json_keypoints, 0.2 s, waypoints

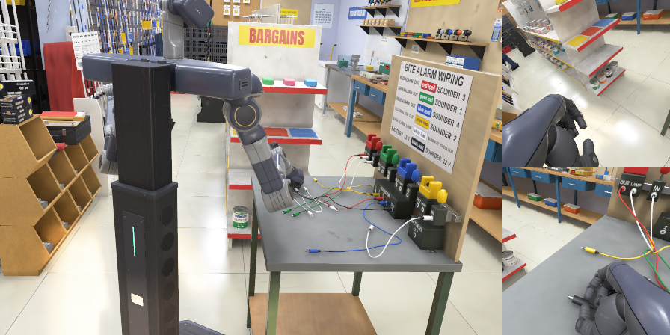R 578 -202 0, 37 32 -87, 67 -74 1, 1, tips 18 34 106, 19 56 108, 7 44 71, -10 40 63, -21 40 56. L 363 391 183, 4 -25 -97, -98 -17 1, 8, tips 18 -31 106, 18 -64 108, 6 -43 74, -10 -40 66, -21 -39 60. Base. Camera -1000 -768 661, 85 41 -33, 45 -89 5
{"right": {"points": [534.3, -241.3, 104.6, 571.2, -194.6, -0.1, 585.3, -210.1, 0.0], "thumb": [17.8, 34.0, 106.3], "index": [19.0, 56.2, 108.1], "middle": [6.6, 43.8, 70.8], "ring": [-9.9, 39.8, 63.0], "little": [-20.8, 39.6, 56.2]}, "left": {"points": [358.0, 421.8, 298.8, 349.0, 388.8, 182.9, 376.6, 393.6, 182.8], "thumb": [17.7, -30.5, 106.4], "index": [17.6, -63.5, 107.9], "middle": [6.3, -43.4, 74.5], "ring": [-9.9, -40.2, 66.2], "little": [-21.5, -39.4, 59.8]}, "base": [0.0, 0.0, 0.000]}

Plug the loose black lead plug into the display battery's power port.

{"right": {"points": [534.1, -239.8, 102.6, 571.5, -192.3, -1.5, 584.9, -207.2, -1.5], "thumb": [18.4, 38.8, 104.4], "index": [19.6, 51.0, 106.1], "middle": [6.6, 43.9, 68.5], "ring": [-9.9, 39.9, 60.7], "little": [-20.8, 40.6, 54.2]}, "left": {"points": [358.3, 421.8, 298.7, 349.1, 388.9, 182.8, 376.9, 393.7, 182.7], "thumb": [17.7, -30.4, 106.4], "index": [17.4, -63.6, 107.9], "middle": [6.2, -44.0, 74.0], "ring": [-9.9, -40.0, 66.6], "little": [-21.3, -39.5, 59.9]}}
